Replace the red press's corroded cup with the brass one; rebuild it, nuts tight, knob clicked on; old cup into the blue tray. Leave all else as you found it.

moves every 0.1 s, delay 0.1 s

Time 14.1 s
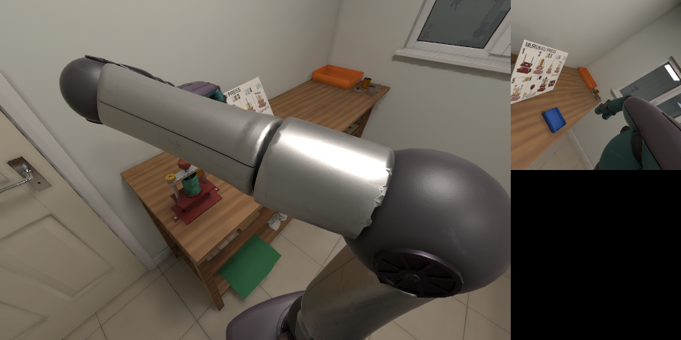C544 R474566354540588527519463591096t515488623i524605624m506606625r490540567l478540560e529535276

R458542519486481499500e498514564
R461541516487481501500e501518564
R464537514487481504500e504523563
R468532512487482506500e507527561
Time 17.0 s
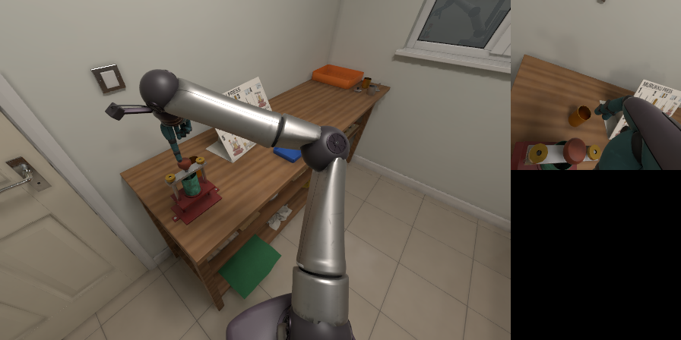C544 R443596371500600500466500594086t515496625i524594626m506598625r490540567l478540560e540569334

R502522502t500512500i500489500m500488500
R502522502t500510500i500496500m500489500e506510506
R502522501t500506500i500496500m500495500e505511507
R501522500t500502500i500501500m501500500
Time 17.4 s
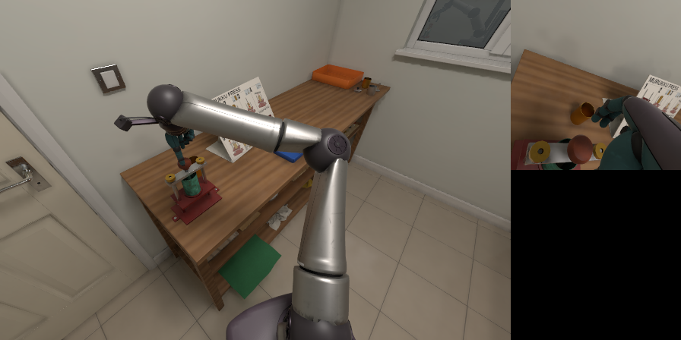C544 R443602371500600500466500594066t515506624i524588626m506587625r490540567l478540560e541572336

R501521499t500511500i500495500m500496500r500500498l501500499
R501517499t500501500i500500499m500499500r500500499l501499500
R501514499t500512499i500493500m500493499r500500498l500500499
R501508499t500496500i500501500m500500499r500500501l500500501
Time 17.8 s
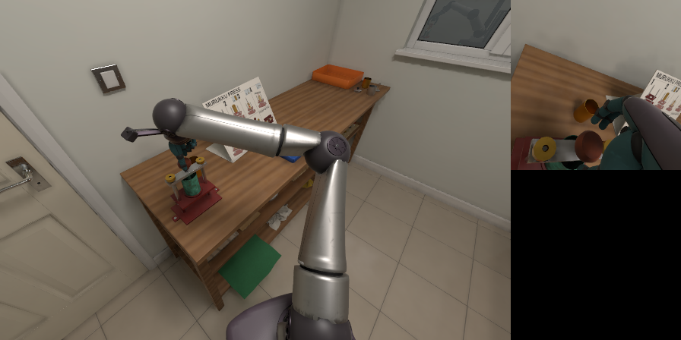C544 R443610371500600500466500594054t515515624i524583625m506583625r490540565l479539559e543574337

R501504499t500496500i500501500m500501500
Ri500502500
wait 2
Rt500505500i500495500m500495500
hold
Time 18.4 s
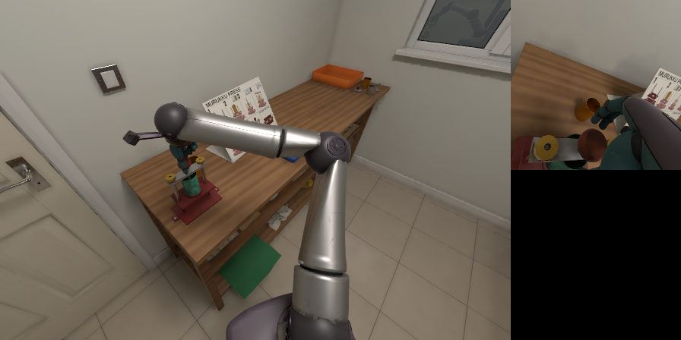C544 R443610371500600500466500594062t515508624i524585625m506585625r490540566l479539560e543574337

Rt500505500i500495500m500495500
Rt500504500i500495500m500495500
Rt500504500i500495500m500495500
Rt500504500i500495500m500495500
